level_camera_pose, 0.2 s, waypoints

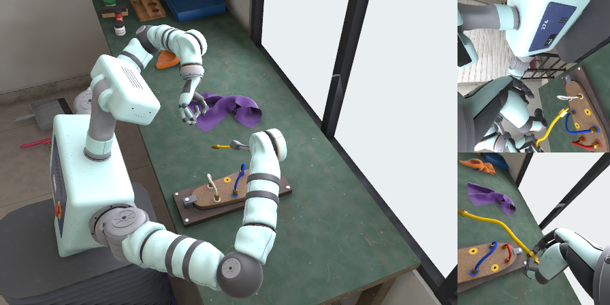R 101 884 769, -15 99 9, 52 0 86, 3, tips 15 27 91, 15 48 92, 6 37 53. L -78 829 879, 49 82 -30, 52 0 86, 14, tips 14 -21 91, 15 -58 92, 5 -37 62. Base. Camera 1084, 0 74 67, 100 0 0
R525721442485599509552500586003t500500500i500500500m500500500 L480707470549582470552500586014t500500500i500500500m500500500 B500500500

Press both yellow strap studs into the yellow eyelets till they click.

R525721442485599509552500586000t501506497i501495497 L480707470549582470552500586015
